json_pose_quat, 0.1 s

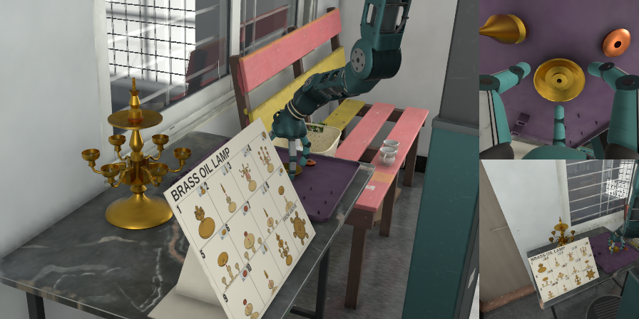R 371 -133 32, 0 0 -100, -99 -17 0, 98, tips 0 -57 152, 49 29 153, -50 29 152. Base. Camera -355 1245 718, 49 -77 -40, -84 -55 3
{"arm": {"position": [0.371, -0.133, 0.032], "rotation": [0.002, -0.765, 0.644, 0.000], "gripper": 0.098, "thumb": [0.000, -0.057, 0.152], "index": [0.049, 0.029, 0.153], "middle": [-0.050, 0.029, 0.152]}, "base": [0.000, 0.000, 0.000]}

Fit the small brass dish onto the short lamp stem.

{"arm": {"position": [0.371, -0.133, 0.027], "rotation": [0.002, -0.765, 0.644, -0.001], "thumb": [0.000, -0.056, 0.152], "index": [0.050, 0.029, 0.153]}}
